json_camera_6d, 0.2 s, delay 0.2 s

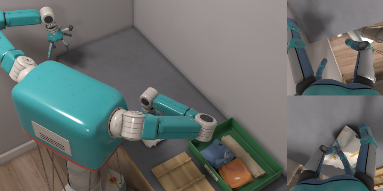R 22 148 1799, -2 66 75, 56 63 -54, 1, tips 0 0 120, 75 0 122, 0 14 120, -76 0 122. L -442 -252 1923, 13 64 75, 88 28 -39, 69, tips 0 41 123, 97 0 108, 0 -42 123, -96 0 109. Base. Camera 1484, 2 -65 -76
{"right": {"position": [0.022, 0.148, 1.799], "rotation": [0.829, -0.409, 0.382, 0.560, 0.630, -0.538], "gripper": 0.001, "thumb": [0.000, 0.000, 0.120], "index": [0.075, 0.000, 0.122], "middle": [0.000, 0.014, 0.120], "ring": [-0.076, 0.000, 0.122]}, "left": {"position": [-0.442, -0.252, 1.923], "rotation": [0.466, -0.710, 0.528, 0.875, 0.282, -0.392], "gripper": 0.069, "thumb": [0.000, 0.041, 0.123], "index": [0.097, 0.000, 0.108], "middle": [0.000, -0.042, 0.123], "ring": [-0.096, 0.000, 0.109]}, "base": [0.000, 0.000, 0.000]}

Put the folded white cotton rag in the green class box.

{"right": {"position": [0.028, 0.139, 1.777], "rotation": [0.828, -0.408, 0.384, 0.558, 0.658, -0.506], "gripper": 0.000, "thumb": [0.000, 0.011, 0.112], "index": [0.075, 0.000, 0.122], "middle": [0.000, -0.002, 0.111], "ring": [-0.076, 0.000, 0.122]}, "left": {"position": [-0.442, -0.252, 1.922], "rotation": [0.466, -0.710, 0.528, 0.875, 0.282, -0.392], "gripper": 0.070, "thumb": [0.000, 0.042, 0.123], "index": [0.097, 0.000, 0.108], "middle": [0.000, -0.042, 0.123], "ring": [-0.097, 0.000, 0.108]}, "base": [0.000, 0.000, 0.000]}
